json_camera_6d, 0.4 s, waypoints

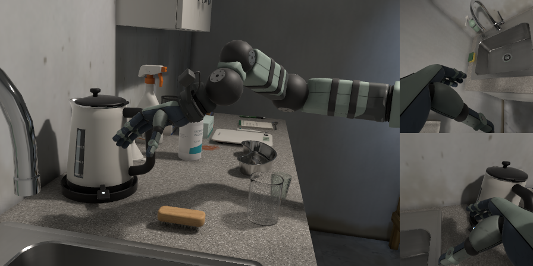R -124 22 685, -54 78 -31, -71 -23 66, 81, tips 13 -10 103, 18 89 104, 3 90 105, -11 90 102. L 308 -150 429, -6 96 26, 82 -10 57, 81, tips 13 10 103, 18 -89 104, 3 -89 105, -11 -90 102. Camera 378, 7 -96 -26
{"right": {"position": [-0.124, 0.022, 0.685], "rotation": [-0.448, -0.580, -0.680, -0.713, -0.227, 0.663], "gripper": 0.081, "thumb": [0.013, -0.010, 0.103], "index": [0.018, 0.089, 0.104], "middle": [0.003, 0.090, 0.105], "ring": [-0.011, 0.090, 0.102]}, "left": {"position": [0.308, -0.150, 0.429], "rotation": [-0.570, -0.248, 0.783, 0.819, -0.097, 0.565], "gripper": 0.081, "thumb": [0.013, 0.010, 0.103], "index": [0.018, -0.089, 0.104], "middle": [0.003, -0.089, 0.105], "ring": [-0.011, -0.090, 0.102]}}

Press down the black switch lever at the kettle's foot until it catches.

{"done": true}
